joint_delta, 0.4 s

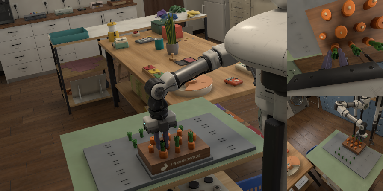R joints 39 107 -97 121 -79 75 90, 630 149 127, 0 0 -100, -18 -98 0, 20. Torso joints 673. Base. Camera -287 671 784, 82 -42 -39, -50 -86 -12

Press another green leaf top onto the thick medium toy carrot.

R500500501498504502497512 B500500500
